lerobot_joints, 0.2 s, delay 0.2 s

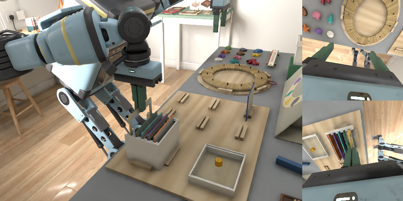R joints 140 75 -94 109 -81 101 -55, 451 -419 149, 0 0 -100, -100 0 0, 2. L joints 150 51 -97 109 -69 98 -122, 469 249 211, 0 0 -100, 0 -100 0, 110. Torso joints 330. Base. Camera 764 -897 474, -44 76 -48, 88 48 -5
{"right_j1.pos": 140.3, "right_j2.pos": 75.1, "right_j3.pos": -94.4, "right_j4.pos": 109.2, "right_j5.pos": -81.5, "right_j6.pos": 100.6, "right_j7.pos": -55.3, "right_grip.pos": 2, "left_j1.pos": 149.8, "left_j2.pos": 50.9, "left_j3.pos": -97.2, "left_j4.pos": 108.6, "left_j5.pos": -69.1, "left_j6.pos": 97.9, "left_j7.pos": -121.9, "left_grip.pos": 100, "t1.pos": 329.6, "forward.pos": 0.0, "left.pos": 0.0, "turn_left.pos": 0.0}

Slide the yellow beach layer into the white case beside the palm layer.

{"right_j1.pos": 135.6, "right_j2.pos": 76.5, "right_j3.pos": -95.7, "right_j4.pos": 110.8, "right_j5.pos": -84.6, "right_j6.pos": 95.2, "right_j7.pos": -55.5, "right_grip.pos": 0, "left_j1.pos": 149.8, "left_j2.pos": 50.9, "left_j3.pos": -97.3, "left_j4.pos": 108.6, "left_j5.pos": -69.1, "left_j6.pos": 97.9, "left_j7.pos": -121.8, "left_grip.pos": 100, "t1.pos": 329.7, "forward.pos": 0.0, "left.pos": 0.0, "turn_left.pos": 0.0}
